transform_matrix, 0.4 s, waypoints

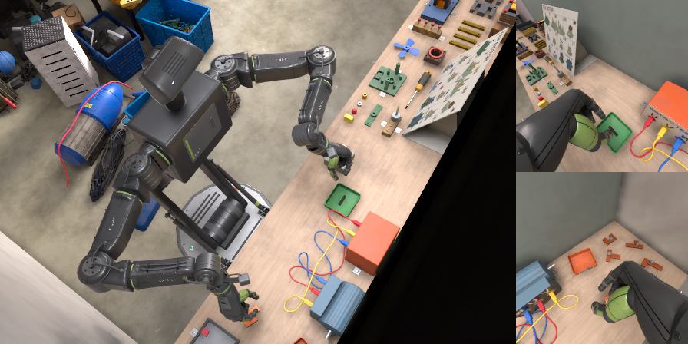R 514 -342 189, 27 49 -83, 45 -83 -34, 11, tips 15 28 125, 16 66 126, 6 43 74, -10 40 66, -22 39 60. L 520 153 188, 29 -31 -90, -42 -89 17, 12, tips 15 -28 124, 15 -66 125, 7 -44 74, -10 -40 66, -21 -39 59. Base. Camera 794 -501 1492, -34 35 -87, 83 55 -10
right matrix: 0.852 0.446 0.274 0.514 0.274 -0.826 0.492 -0.342 0.446 -0.344 -0.826 0.189; gripper: 0.011; thumb: 0.015 0.028 0.125; index: 0.016 0.066 0.126; middle: 0.006 0.043 0.074; ring: -0.010 0.040 0.066; little: -0.022 0.039 0.060
left matrix: 0.859 -0.419 0.293 0.520 -0.330 -0.892 -0.310 0.153 0.391 0.170 -0.905 0.188; gripper: 0.012; thumb: 0.015 -0.028 0.124; index: 0.015 -0.066 0.125; middle: 0.007 -0.044 0.074; ring: -0.010 -0.040 0.066; little: -0.021 -0.039 0.059
base: 0.000 0.000 0.000

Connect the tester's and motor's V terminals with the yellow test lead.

done
